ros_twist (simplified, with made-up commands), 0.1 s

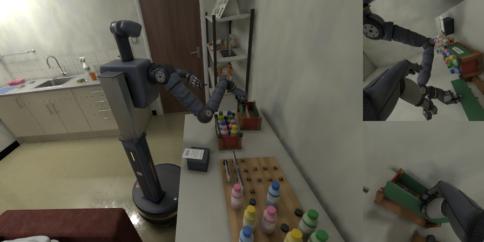R 396 -604 952, 4 -4 -100, 26 -97 5, 0, tips 15 41 124, 24 54 125, 6 55 125, -10 43 56, -22 42 51. L 387 -332 1074, -4 -96 -28, 98 1 -18, 96, tips 15 12 123, 21 -106 124, 4 -106 125, -13 -107 122, -28 -104 102. Base. Camera -756 -765 1572, 73 42 -54, 42 -90 -13

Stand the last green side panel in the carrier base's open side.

right_twist: {linear: {x: 0.000, y: -0.002, z: -0.148}, angular: {x: 0.00, y: 0.00, z: 0.00}}
right_gripper: {position: 0.000}
right_thumb: {thumb_x: 0.000, thumb_y: 0.000, thumb_z: 0.000}
right_index: {index_x: 0.000, index_y: 0.000, index_z: 0.000}
right_middle: {middle_x: 0.000, middle_y: 0.000, middle_z: 0.000}
right_ring: {ring_x: 0.000, ring_y: 0.000, ring_z: 0.000}
right_little: {little_x: 0.000, little_y: 0.000, little_z: 0.000}
left_twist: {linear: {x: 0.000, y: 0.000, z: 0.000}, angular: {x: 0.00, y: 0.00, z: 0.00}}
left_gripper: {position: 0.096}
left_thumb: {thumb_x: 0.000, thumb_y: 0.000, thumb_z: 0.000}
left_index: {index_x: 0.000, index_y: 0.000, index_z: 0.000}
left_middle: {middle_x: 0.000, middle_y: 0.000, middle_z: 0.000}
left_ring: {ring_x: 0.000, ring_y: 0.000, ring_z: 0.000}
left_little: {little_x: 0.000, little_y: 0.000, little_z: 0.000}
cmd_vel: {linear: {x: 0.000, y: 0.000}, angular: {z: 0.00}}
